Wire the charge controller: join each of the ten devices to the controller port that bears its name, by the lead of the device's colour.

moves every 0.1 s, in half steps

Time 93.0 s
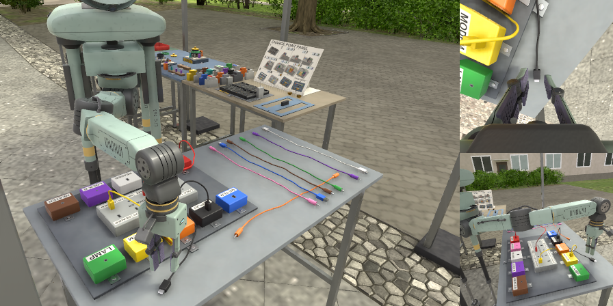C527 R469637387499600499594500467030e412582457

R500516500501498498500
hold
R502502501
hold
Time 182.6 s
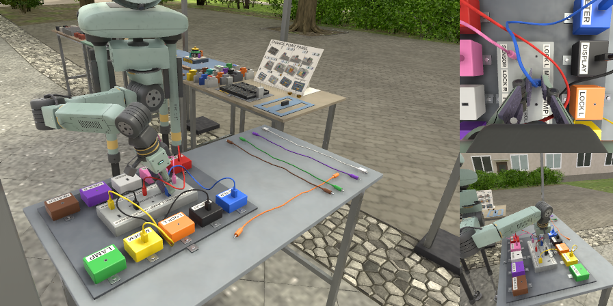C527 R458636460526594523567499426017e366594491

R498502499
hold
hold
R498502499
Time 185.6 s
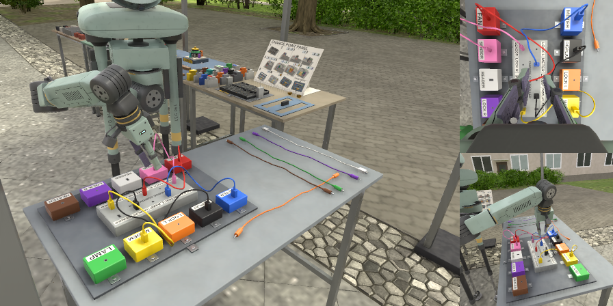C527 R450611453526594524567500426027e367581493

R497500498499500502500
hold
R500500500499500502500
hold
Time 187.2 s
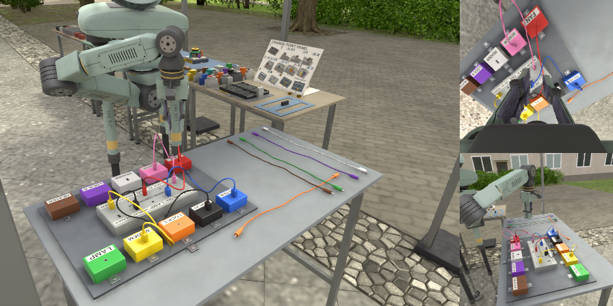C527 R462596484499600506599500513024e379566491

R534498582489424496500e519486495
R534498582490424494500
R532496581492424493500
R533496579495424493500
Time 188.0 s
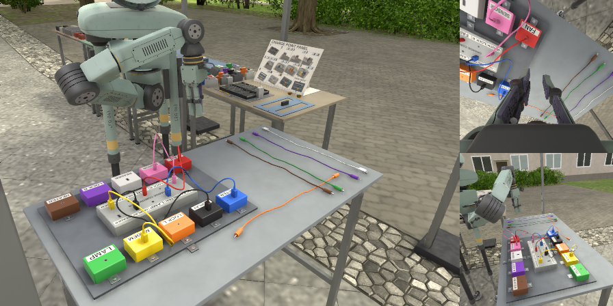C527 R477595519510599496529501596024e396567482

R538500578502424497500
R540500579501422498500
R541500577501422498500
R541500577503424499500
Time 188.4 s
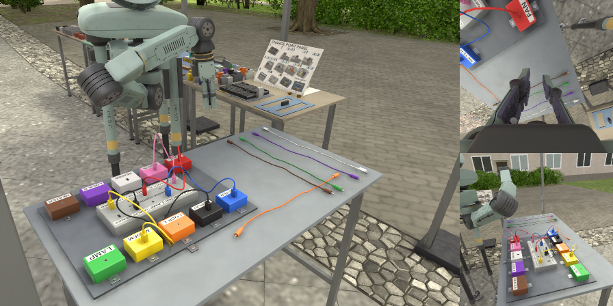C527 R485595535511599503472501596024e415567479

R541500577503424499500
R543500578501426498500
R544500579500424500500
R544500579500422500500
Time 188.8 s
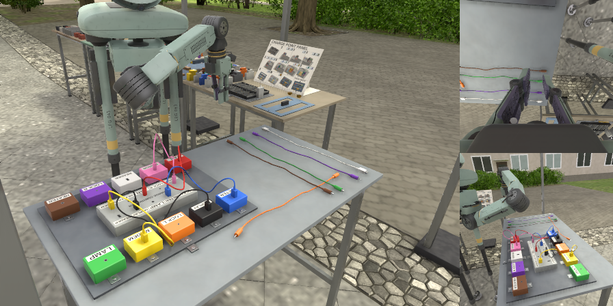C527 R494595552508599509424500565024e440568480

R544504576500424500500
R540518571500424500500
R534534561500424500500e576508532
R526562543497426498500e552518521
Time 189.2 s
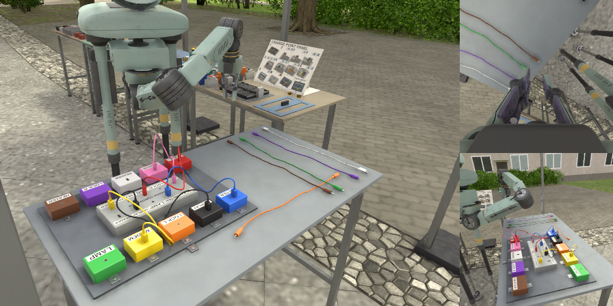C527 R503599568501599511401499513024e462570487

R518588524494430499500e533522510
R512608511492432498500e527538502
R507616504493434496500e524554498
R503614502493438496500e525568496
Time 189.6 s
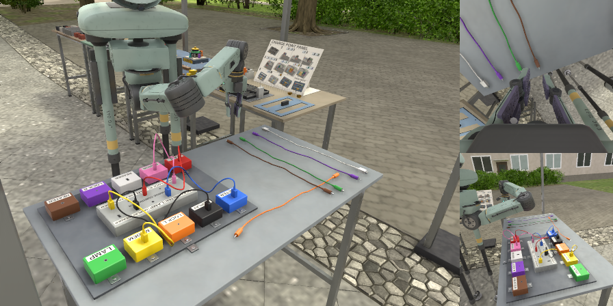C527 R506621572498600505408499462024e469579489

R502600501494446494500
R501574503494458494500
R500544500498474496500
R500520500498488499500
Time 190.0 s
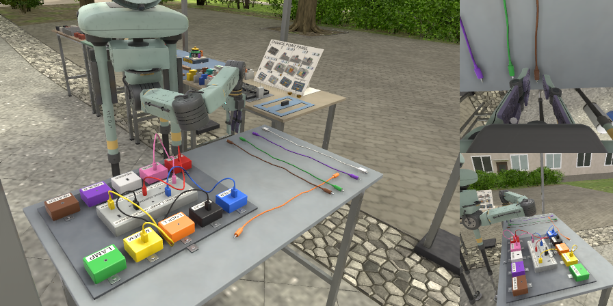C527 R506637572499600500424500435024e473588489

R501508498
R500502500
hold
hold
hold
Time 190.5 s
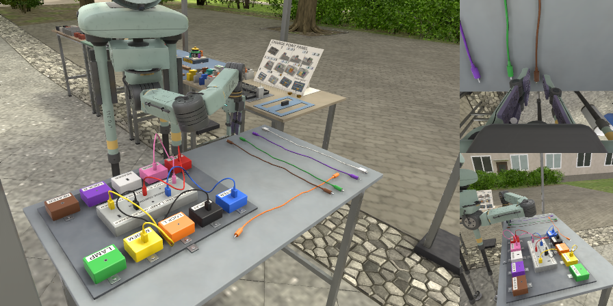C527 R506638572500600500425500434024e473589489

R500512500500498500500
R500526500
R500538500500498500500
R498542499500498500500
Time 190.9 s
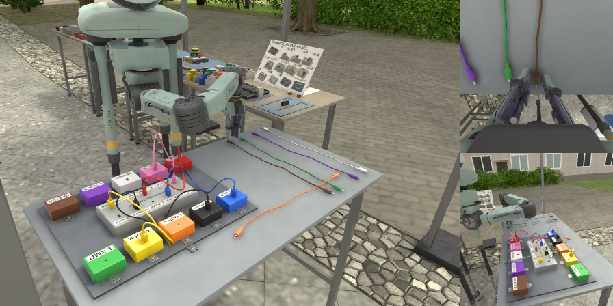C527 R506643572499600500426500433024e473591489

R498538499
R500526500
R500514500
R500506500501500498486
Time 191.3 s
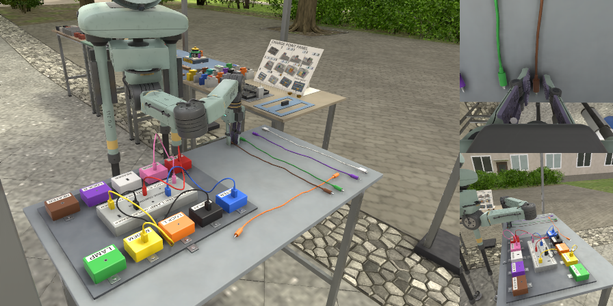C527 R506649572500600500426500432024e473594488

hold
hold
hold
hold
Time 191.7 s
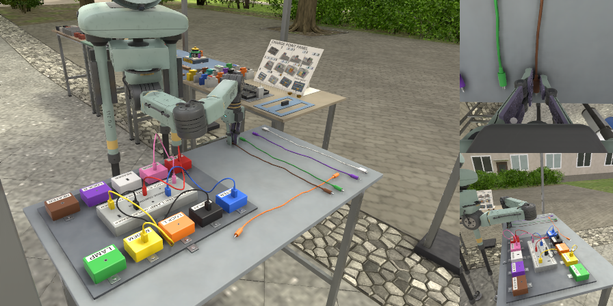C527 R506650572500600500426500432012e472595488

hold
R500482500501500503497
R501462498
R503430499503500502500
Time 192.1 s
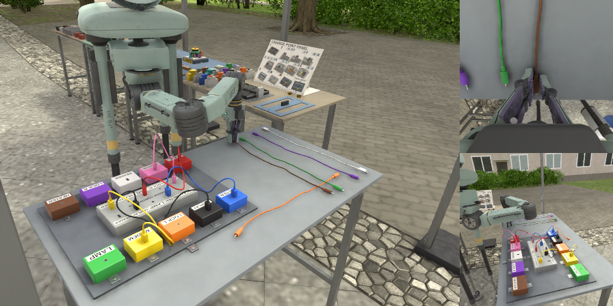C527 R506646572499600501426500432012e472593488

R502402501506500506500
R501382498508500507500e493442508
R499376497508500507500e481422505
R491376488506500506500e474422506
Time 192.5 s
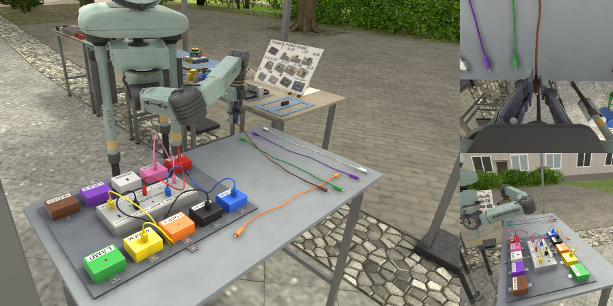C527 R506622571495600506426501432012e470581489

R481384473
R460420442498500499500e426452476
R441458415493500496500e391468457
R428484401491500495500e370488453
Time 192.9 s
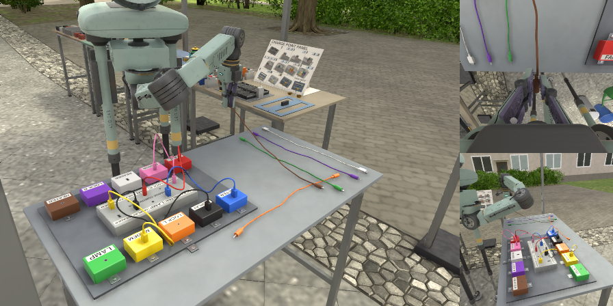C527 R498604560496600505426501432012e455570484

R426496397491500492500e356498458
R427500395489500491500e337494470
R424500396488500493500e327492488
R426500397490502494500e326500505
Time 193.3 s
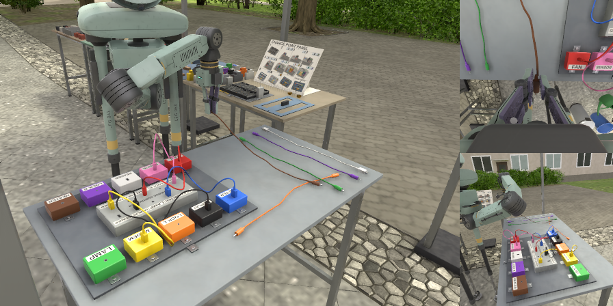C527 R483604538503600498427501432012e421570477

R425500394491502495500e316498527
R426500397495500497500e329502544
R425500394e334498563
R425502394e357500572
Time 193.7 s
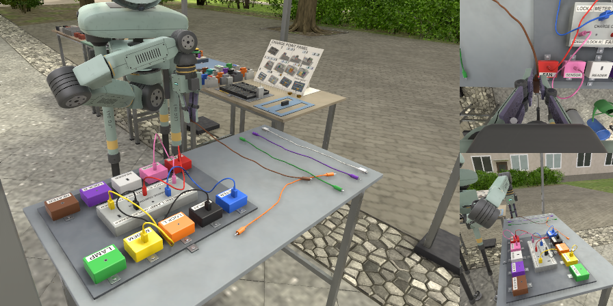C527 R467604516506600495426501432012e383571486

R425500394e385500575
R426500392500502504500e409498570
R428500393503500506500e432492562
R426502392503500506500e449494552
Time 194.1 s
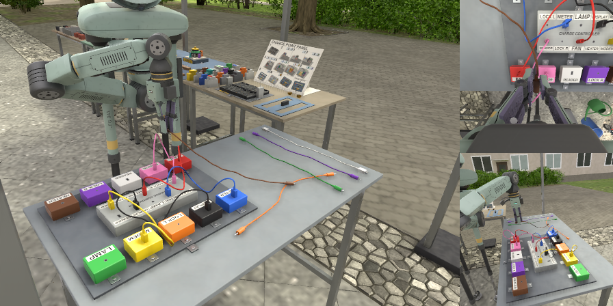C527 R451604493504600496426501433012e363571500

R426504392502500504500e463512532
R430518397499502502500e465512533
R437540410493502496500e463518536
R454572439482500487500e448556542
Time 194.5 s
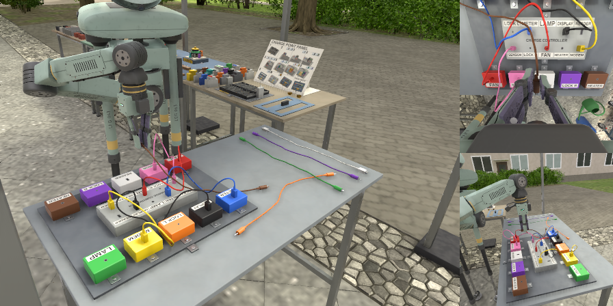C527 R436608472505600497426501433012e354574508

R475602472473500480500e436596551
R489622491467500474500e430624568
R495616501468500472500e440628581
R498590508474500478500
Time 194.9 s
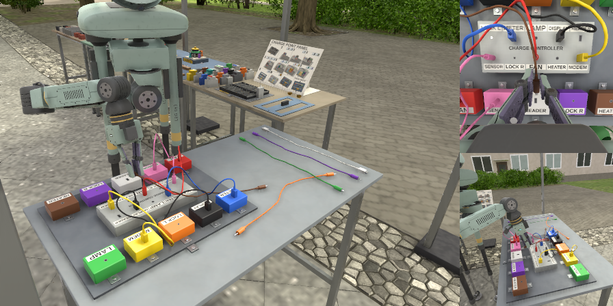C527 R432631468522595476426500433012e341597522

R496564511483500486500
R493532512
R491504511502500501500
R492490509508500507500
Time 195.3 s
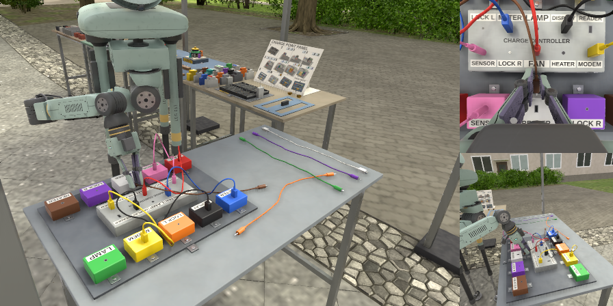C527 R431639471527591470426500433012e337607531

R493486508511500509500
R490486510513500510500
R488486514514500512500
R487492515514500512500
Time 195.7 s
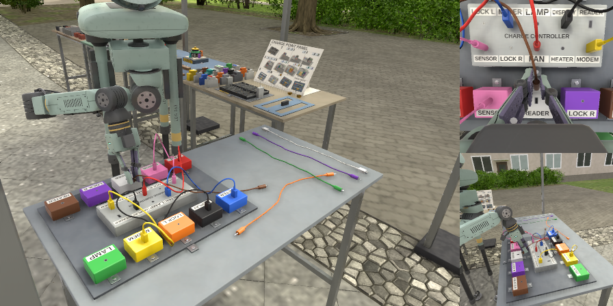C527 R429636472521595477426500433012e338600527

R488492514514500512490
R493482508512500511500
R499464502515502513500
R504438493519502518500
